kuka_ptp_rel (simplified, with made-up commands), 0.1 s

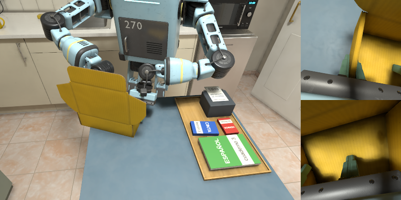R joints 92 18 -106 88 75 -62 76, 477 -38 16, 15 12 -98, -1 -99 -12, 0. L joints 70 30 -84 106 34 -80 77, 477 101 25, 48 -1 -88, -2 -100 1, 10. Torso joints 504. Base. Camera 1023 278 612, -74 -18 -64, -26 97 3

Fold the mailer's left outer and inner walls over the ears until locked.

R: PTP_REL {A1 0.10, A2 0.02, A3 0.01, A4 0.14, A5 -0.05, A6 -0.06, A7 0.12}
L: PTP_REL {A1 0.04, A2 0.10, A3 -0.06, A4 0.16, A5 -0.08, A6 0.00, A7 -0.11}
L: GRIP(7.2)
